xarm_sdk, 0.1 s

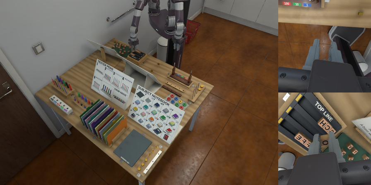R 438 109 125, 10 5 -99, 99 -8 9, 19. L 138 431 269, -1 0 -100, 35 -94 -1, 23. Base. Camera 1013 1646 1420, -24 -59 -77, -91 41 -3
right.set_servo_cartesian([438.0, 109.3, 124.5, 174.7, -3.4, 85.4])
right.set_gripper_position(173)
left.set_servo_cartesian([137.8, 431.0, 269.1, -179.6, 0.6, 20.2])
left.set_gripper_position(209)
base.move(0.0, 0.0, 0.0)

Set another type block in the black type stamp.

right.set_servo_cartesian([433.5, 142.1, 122.6, 172.6, -1.5, 110.5])
right.set_gripper_position(119)
left.set_servo_cartesian([138.0, 431.2, 268.9, -179.7, 0.6, 20.2])
